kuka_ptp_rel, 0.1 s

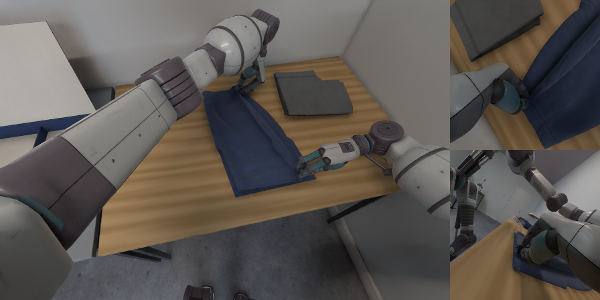R joints 52 54 -49 92 134 -80 -99, 515 -196 34, -23 57 -79, -28 74 62, 0, tips 21 53 151, 30 71 154, 6 69 153. L joints 90 1 -59 35 47 -92 -40, 862 70 41, -25 66 -71, -27 66 70, 0, tips 18 -55 151, 29 -70 155, 6 -70 155. Torso joints 479. Base. Head 10 58. Camera 184 12 646, 52 9 -85, 17 -98 0

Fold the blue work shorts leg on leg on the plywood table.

R: PTP_REL {A1 0.00, A2 0.12, A3 0.07, A4 0.22, A5 0.05, A6 0.05, A7 0.15}
R: GRIP(9.3)
R: SET_thumb({thumb_x 0.0, thumb_y 1.5, thumb_z 1.2})
R: SET_index({index_x 0.4, index_y -2.0, index_z 0.1})
R: SET_middle({middle_x -0.2, middle_y -2.5, middle_z 0.2})
L: PTP_REL {A1 0.08, A2 -0.08, A3 0.01, A4 -0.07, A5 0.01, A6 -0.05, A7 0.01}
L: GRIP(5.6)
L: SET_thumb({thumb_x 0.2, thumb_y -0.9, thumb_z 1.0})
L: SET_index({index_x 0.6, index_y 2.6, index_z 1.0})
L: SET_middle({middle_x -0.1, middle_y 2.6, middle_z 0.0})
